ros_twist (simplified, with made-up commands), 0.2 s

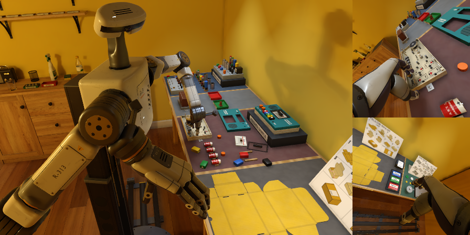R 326 -502 491, 0 0 -100, 100 0 0, 96, tips 15 -12 123, 21 106 124, 4 106 125, -13 107 122, -28 104 102. L 279 454 70, -3 11 -99, 29 -95 -12, 54, tips 15 -12 125, 24 -80 126, 6 -82 126, -10 -40 66, -21 -39 60. Base. Camera 408 -871 891, -16 86 -48, 99 16 -5

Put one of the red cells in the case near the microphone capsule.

right_twist: {linear: {x: 0.000, y: 0.000, z: 0.000}, angular: {x: 0.00, y: 0.00, z: 0.00}}
right_gripper: {position: 0.096}
right_thumb: {thumb_x: 0.000, thumb_y: 0.000, thumb_z: 0.000}
right_index: {index_x: 0.000, index_y: 0.000, index_z: 0.000}
right_middle: {middle_x: 0.000, middle_y: 0.000, middle_z: 0.000}
right_ring: {ring_x: 0.000, ring_y: 0.000, ring_z: 0.000}
right_little: {little_x: 0.000, little_y: 0.000, little_z: 0.000}
left_twist: {linear: {x: 0.169, y: -0.138, z: -0.063}, angular: {x: -0.25, y: -0.07, z: 0.00}}
left_gripper: {position: 0.038}
left_thumb: {thumb_x: -0.003, thumb_y: -0.028, thumb_z: 0.000}
left_index: {index_x: 0.000, index_y: 0.012, index_z: 0.000}
left_middle: {middle_x: 0.000, middle_y: 0.035, middle_z: 0.000}
left_ring: {ring_x: 0.000, ring_y: 0.000, ring_z: 0.000}
left_little: {little_x: 0.000, little_y: 0.000, little_z: 0.000}
cmd_vel: {linear: {x: 0.000, y: 0.000}, angular: {z: 0.00}}
